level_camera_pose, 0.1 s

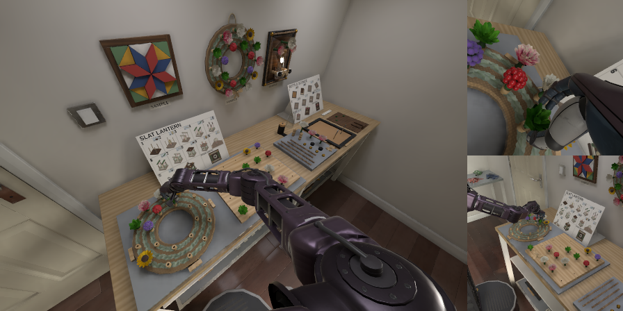R -272 618 366, 0 100 0, -91 0 41, 39, tips 12 13 104, 20 64 105, 5 65 105, -9 35 49, -18 34 44. Base. Head -26 44. Camera 709, 0 70 72, 100 0 0
R432655342500600500409500541039t500500500i500500500m500500500r500500500l500500500 B500500500 E500500

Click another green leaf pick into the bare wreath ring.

R432655342500600500409500541024t501510499i499496499m500494499
